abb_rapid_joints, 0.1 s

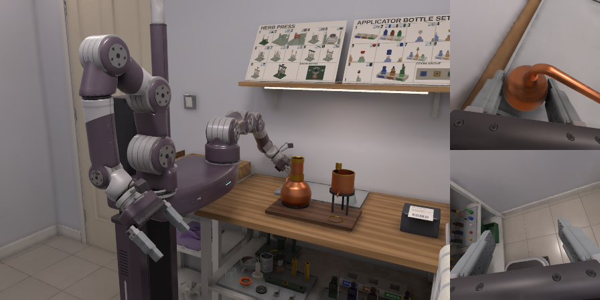R joints 93 0 41 141 77 47 14, 210 -306 186, 72 16 -68, 0 -97 -23, 94. L joints 98 86 1 44 -121 -60 -120, 143 776 46, 73 20 -66, 26 -97 -1, 60. Torso joints 751. Base. Camera 723 -923 591, -49 84 -23, 86 51 0
T_ROB_R: MoveAbsJ [93.5,0.5,41.1,141.4,76.9,46.5,14.1], vmax, fine, tool0;
T_ROB_R: g_MoveTo 94.0;
T_ROB_L: MoveAbsJ [98.2,85.5,0.8,44.0,-120.6,-60.2,-120.1], vmax, fine, tool0;
T_ROB_L: g_MoveTo 60.2;
Set_torso [751.5];
Set_base [0.0,0.0,0.0];

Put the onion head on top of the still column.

T_ROB_L: MoveAbsJ [98.3,85.5,0.9,44.0,-120.5,-60.2,-120.1], vmax, fine, tool0;
T_ROB_L: g_MoveTo 47.2;
